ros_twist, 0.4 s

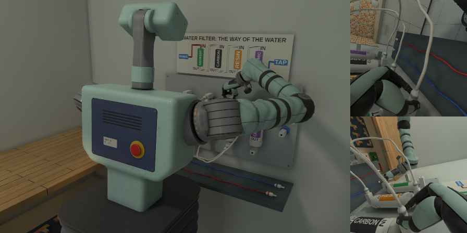R 569 -69 1156, 47 11 -87, -7 99 9, 7, tips 14 25 104, 13 53 105, 6 38 53. L 572 170 924, 46 9 -88, 7 99 14, 8, tips 11 -25 104, 13 -53 105, 6 -38 53. Camera -618 -493 1433, 82 49 -28, 52 -86 1

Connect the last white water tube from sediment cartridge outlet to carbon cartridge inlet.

right_twist: {linear: {x: -0.045, y: -0.028, z: 0.046}, angular: {x: 0.00, y: 0.00, z: -0.09}}
right_gripper: {position: 0.027}
right_thumb: {thumb_x: -0.004, thumb_y: -0.033, thumb_z: 0.000}
right_index: {index_x: 0.000, index_y: 0.033, index_z: 0.000}
right_middle: {middle_x: -0.003, middle_y: -0.003, middle_z: 0.020}
left_twist: {linear: {x: -0.043, y: 0.010, z: 0.038}, angular: {x: 0.00, y: -0.02, z: 0.09}}
left_gripper: {position: 0.028}
left_thumb: {thumb_x: 0.002, thumb_y: 0.032, thumb_z: 0.000}
left_index: {index_x: 0.000, index_y: -0.035, index_z: 0.000}
left_middle: {middle_x: -0.002, middle_y: 0.003, middle_z: 0.021}
